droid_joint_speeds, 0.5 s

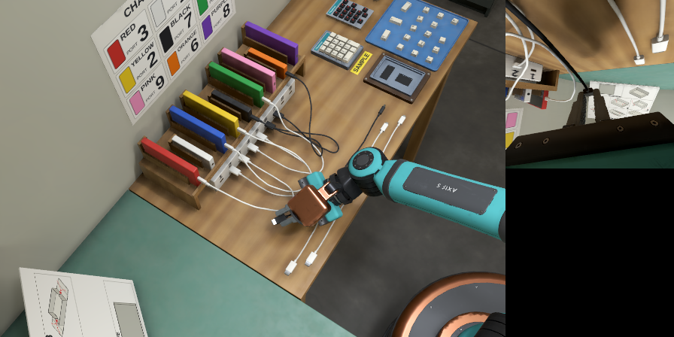R joints 12 -9 130 -102 -51 52, 634 51 86, 61 65 -47, -79 53 -29, 15. Camera 380 472 1199, 30 -39 -87, -86 -51 -6

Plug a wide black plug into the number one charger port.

[-0.18, -0.07, 0.05, 0.74, 0.62, -0.28, 1.00]
